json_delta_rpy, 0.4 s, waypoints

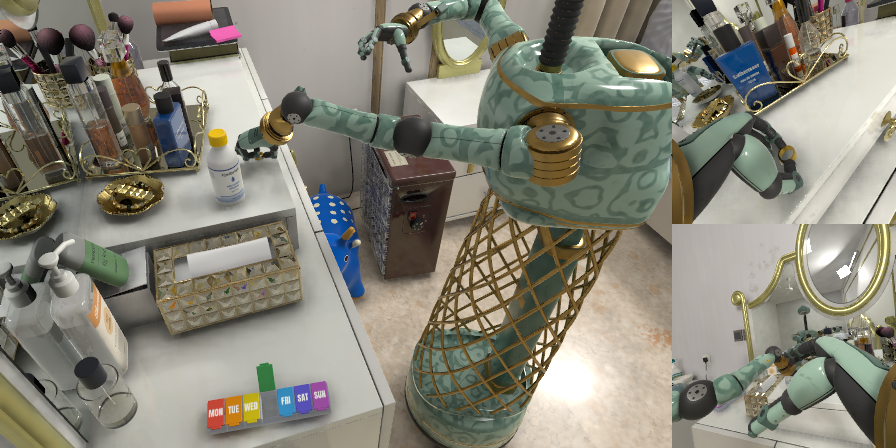R 342 -92 1208, -8 91 -41, 87 27 42, 81, tips 13 -10 103, 18 89 104, 3 90 105. L 599 34 1039, 3 -37 -93, -99 -13 2, 9, tips 15 -24 90, 15 -53 92, 5 -37 56. Camera 342 823 1614, 9 -72 -69, -99 -11 -1

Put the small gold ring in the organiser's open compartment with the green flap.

{"right": {"position": {"x": -0.6, "y": 0.1, "z": 0.2}, "rotation": {"roll": -0.1, "pitch": 0.0, "yaw": 0.0}}, "left": {"position": {"x": -16.5, "y": 14.6, "z": 63.7}, "rotation": {"roll": 1.7, "pitch": 3.5, "yaw": 3.8}, "grip": 0.07, "thumb": {"thumb_x": -0.1, "thumb_y": -1.8, "thumb_z": -1.0}, "index": {"index_x": 0.0, "index_y": 3.1, "index_z": -2.0}, "middle": {"middle_x": 0.0, "middle_y": 0.1, "middle_z": 0.2}}}
